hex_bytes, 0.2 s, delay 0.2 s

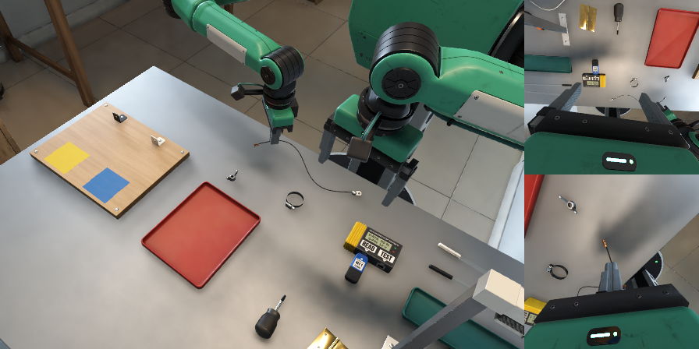R 81 682 656, 3 100 0, -21 1 98, 0. L 182 459 371, 0 100 0, -75 0 66, 110. Base. Camera 750, 6 78 62, 100 -7 0

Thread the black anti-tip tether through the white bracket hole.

9639C778F7EC7AA687FFF802805801800800800000800800800
